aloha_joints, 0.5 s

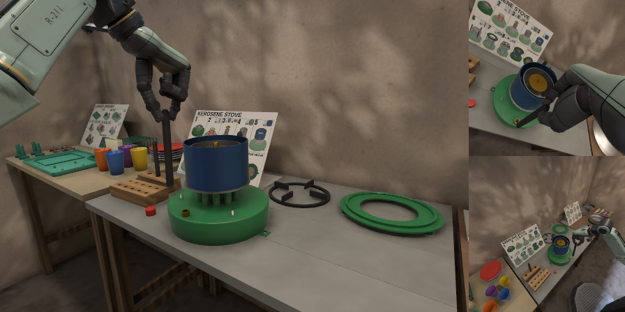R joints -34 -10 145 -17 -101 21, 395 164 310, 0 1 -100, 100 8 0, 3, tips 19 41 148, 21 71 150, 8 54 76, -14 51 67. Torso joints 778. Base. Camera 169 -381 357, 58 78 -25, 80 -60 -3
[-0.593, -0.171, 2.529, -0.294, -1.768, 0.366, 0.02, 0.019, 0.041, 0.148, 0.021, 0.071, 0.150, 0.008, 0.054, 0.076, -0.014, 0.051, 0.067, 0.778, 0.000, 0.000, 0.000]

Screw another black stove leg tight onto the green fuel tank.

[-0.242, -0.037, 2.360, -0.102, -1.683, 0.123, 0.00, 0.021, 0.054, 0.144, 0.023, 0.058, 0.145, 0.008, 0.054, 0.076, -0.014, 0.051, 0.067, 0.778, 0.000, 0.000, 0.000]
